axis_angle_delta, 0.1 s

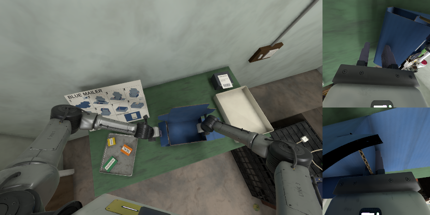R 445 -214 19, 0 0 -100, 36 -93 0, 2. L 338 67 76, 15 -40 -90, 32 -85 43, 32. Base. Head 13 69. Camera 215 13 883, 35 8 -93, 23 -97 0

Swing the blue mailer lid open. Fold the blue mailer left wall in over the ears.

right position: -0.2 0.2 -0.2; rotation: 0.63 -0.72 0.29 0.3; gripper: 0.0
left position: 0.6 -1.9 0.3; rotation: 0.92 0.33 0.19 0.3; gripper: 5.0
base: 0.0 0.0 0.0
